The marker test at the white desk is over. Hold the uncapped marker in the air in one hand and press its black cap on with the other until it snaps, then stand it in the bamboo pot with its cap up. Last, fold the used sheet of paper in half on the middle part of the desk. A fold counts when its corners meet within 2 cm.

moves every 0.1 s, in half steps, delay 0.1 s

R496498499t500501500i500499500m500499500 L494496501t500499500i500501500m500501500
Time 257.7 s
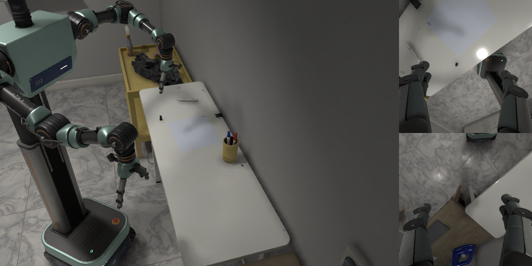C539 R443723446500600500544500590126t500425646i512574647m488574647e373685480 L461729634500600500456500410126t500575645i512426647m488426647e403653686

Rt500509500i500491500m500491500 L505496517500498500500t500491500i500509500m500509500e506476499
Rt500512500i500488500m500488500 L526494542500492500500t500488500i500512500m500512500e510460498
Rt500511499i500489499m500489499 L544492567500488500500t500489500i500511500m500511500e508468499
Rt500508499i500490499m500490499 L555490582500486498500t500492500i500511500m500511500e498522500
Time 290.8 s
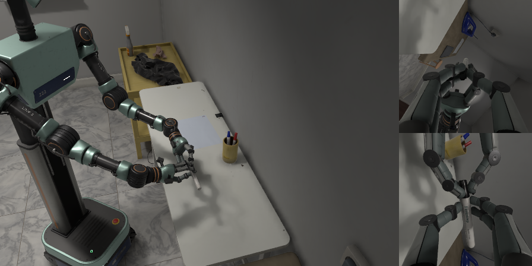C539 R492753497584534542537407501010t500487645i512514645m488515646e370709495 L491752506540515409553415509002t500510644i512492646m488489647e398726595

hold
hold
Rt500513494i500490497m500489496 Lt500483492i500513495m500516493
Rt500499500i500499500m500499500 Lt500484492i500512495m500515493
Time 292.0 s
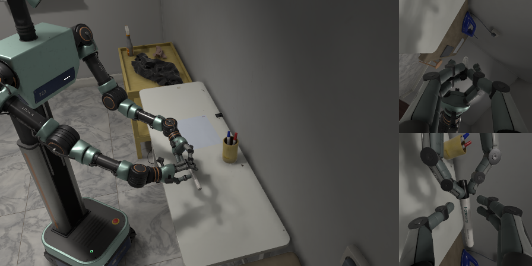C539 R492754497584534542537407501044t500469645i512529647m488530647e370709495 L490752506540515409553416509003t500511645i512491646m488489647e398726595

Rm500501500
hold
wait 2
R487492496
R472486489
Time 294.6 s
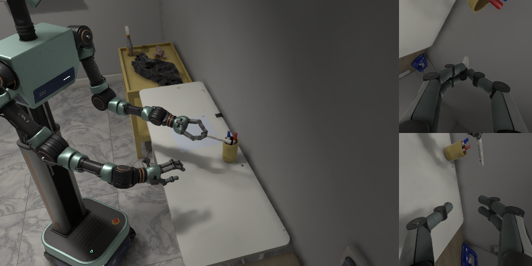C539 R479748490584534542537407501047t500467645i512531646m488532646e356721497 L507744553592518465539443573003t500510645i512491646m488489647e381735608

L529440550502490534500t500489496m500510496
L526442542504490536500t500490496
L522444535502488536500
L519450529500486535500
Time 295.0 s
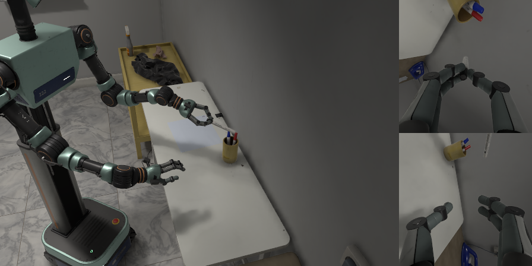C539 R479748491584534542537407501047t500467645i512531646m488532646e356721497 L513733563587541472546452575003t500510645i512491646m488489647e391732613

L519452525500484535500
L516458522500482533500
L513462516499480531500t500488495i500508497m500511496
L511464514499478531500t500490495i500506497m500510496
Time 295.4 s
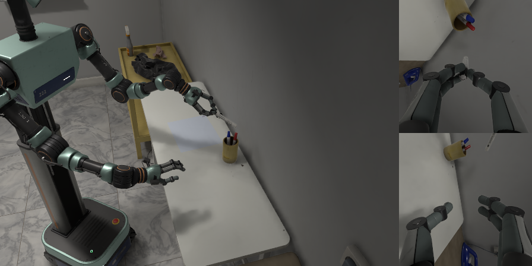C539 R479748490584534542537407501047t500467645i512531646m488532646e356722497 L517724568577561482547465581003t500510645i512491646m488489647e406725611

L510468512499478531500
L508472511499478531500
L508472509500478533500t500490496i500507497
L507476507501480530500
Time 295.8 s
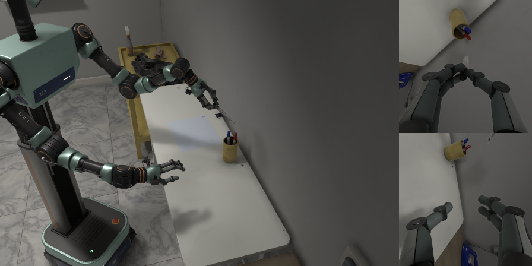C539 R479748490584534542537407501047t500467645i512531646m488532646e356722497 L519719571564577493540475588003t500510645i512491646m488488647e418714604

L507476505503480530500
L505482505504482532500
L505482505503484530500
L503486504502488522500
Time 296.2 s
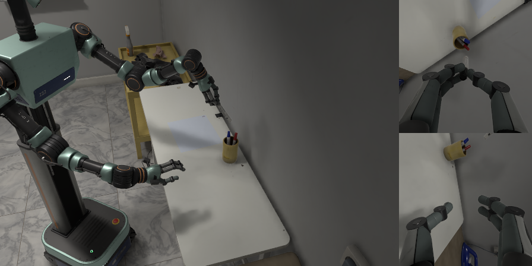C539 R479748490584534542537407501047t500467645i512531646m488532646e356722497 L521715572544590502532482593003t500510645i512491646m488488647e428700598

L498488502502492514500
hold
hold
hold
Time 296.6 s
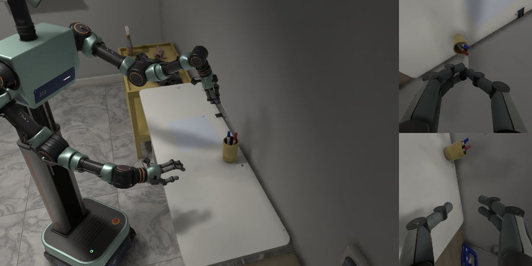C539 R479748490584534542537407501047t500467645i512531646m488532646e356722497 L521713573536593506529483594003t500510645i512491646m488488647e432692596

L498498500
hold
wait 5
R498502500 L496502499
R498514500e506512497 L496514499e502510498
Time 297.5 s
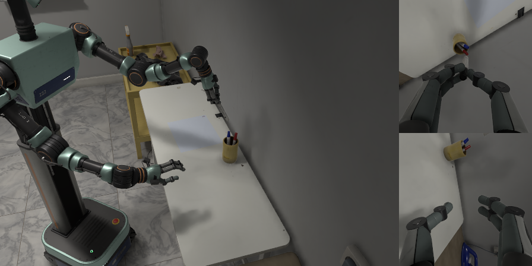C539 R479748490584534542537407501047t500467645i512531646m488532646e356722497 L521714573536593505529483594003t500510645i512491646m488488647e432692596

R496530501e504530497 L496530501e504528497
R496546501e504540497 L498546500e502540500
R498548500e506538497 L498548500e500540500
R498544500e506536497 L496544501e502538498
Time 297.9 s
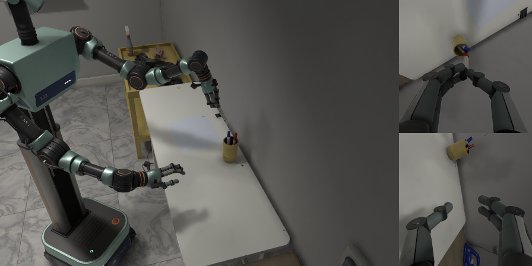C539 R479755491584534542537407501047t500467645i512531646m488532646e356727497 L521720572536593505529483594003t500510645i512491646m488488647e432698596

R498540500e506538497 L496540501e502538498
R496538501e504540497 L496538501e504536497
R496532501e504540497 L496532501e504532497
R496518501e504532499 L496518501e506522497
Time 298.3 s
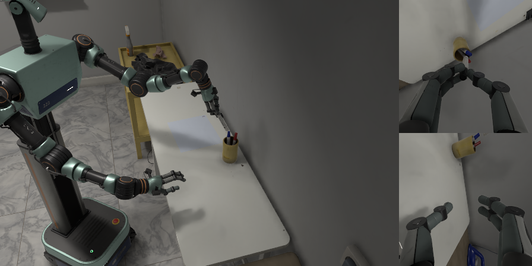C539 R479765491584534542537407501047t500467645i512531646m488532646e356736497 L521730572536593505529483594003t500510645i512491646m488488647e432707596

R498504500
hold
L496496501
hold
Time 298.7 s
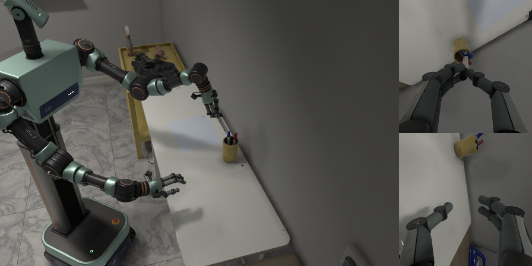C539 R479767490584534542537407501047t500467645i512531646m488532646e356741497 L521732572536593505529483594003t500510645i512491646m488488647e432711596

hold
L498500500498500502500
L502504510487496506500t500491496i500505498
L504510522473490509500t500492496m500509496
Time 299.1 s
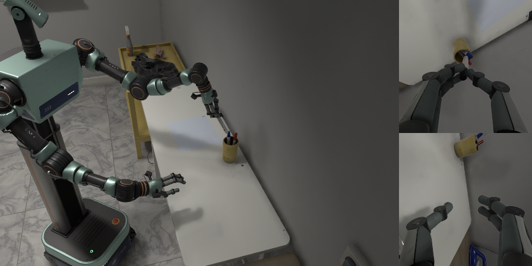C539 R479767491584534542537407501047t500467645i512531646m488532646e356740497 L521733572535593505529484594003t500510645i512491646m488488647e432710596

L507516527468488512500i500504499
L507518529466488514500t500493497m500508497
L506514525468488512500
L506516523468488512500
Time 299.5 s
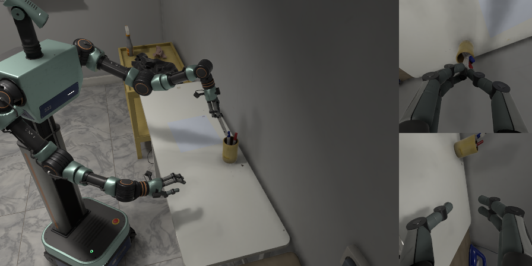C539 R479767491584534542537407501047t500467645i512531646m488532646e356740497 L523736577527595487522507597004t500510645i512490646m488489647e435709605

L505524519470490511500
L509532515473490509500
L510544500485492505500
L510554490494494501500
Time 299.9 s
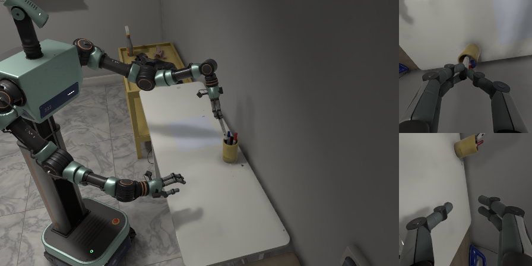C539 R479767491584534542537407501047t500467645i512531646m488532646e356740497 L525742581521592469513529595004t500511645i512490646m488488647e437708613

L511556480498496498500
L511556482498494498500
L511554482
L509554484500496500500
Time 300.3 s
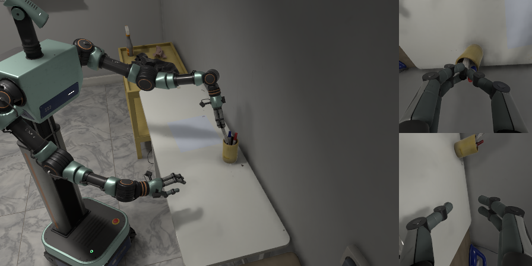C539 R479767490584534542537407501047t500467645i512531646m488532646e356740497 L529754578522591466508533594004t500511645i512490646m488488647e437707611

L506542487504496497500
L502530489507496495500t500492497i500505498m500509496
L498522490509496494500t500493497i500504498m500508496
L499516492509498494500m500507497
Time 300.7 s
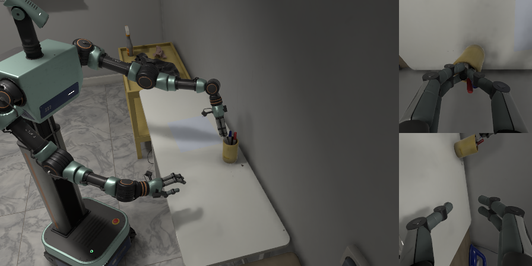C539 R479767491584534542537407501047t500467645i512531646m488532646e356740497 L531764575524592468506531595004t500511645i512491646m488488647e438702607

L495506495505498495500
L493500497i500504499
L492498501502500500500
hold
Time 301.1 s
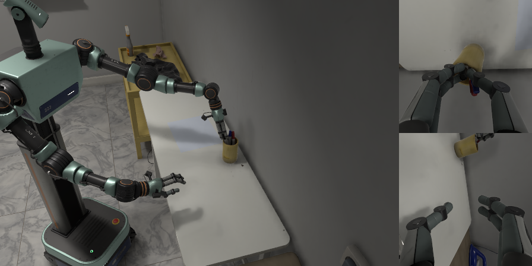C539 R479767491584534542537407501047t500467645i512531646m488532646e356740497 L532767574527592473506527596004t500511645i512491646m488488647e437703605

hold
hold
L494496501
Lt500504499i500507497m500497499
